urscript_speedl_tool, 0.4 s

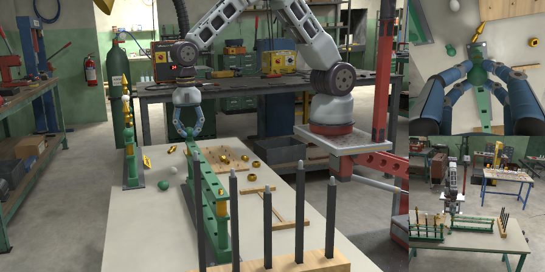R -67 302 1178, 0 100 0, 100 0 8, 13, tips 18 -14 148, 18 15 147, -18 16 147, -18 -15 148. Base. Camera 505, -1 26 96, 100 5 0

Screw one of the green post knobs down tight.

speedl(in_tool([0.000, 0.000, 0.000, 0.00, 0.00, 1.58]), a=5)
rq_move(255)
set_thumb([0.000, 0.012, -0.010])
set_index([0.000, -0.024, -0.010])
set_middle([0.000, -0.028, -0.011])
set_ring([0.000, 0.029, -0.011])
set_base([0.000, 0.000, 0.000])
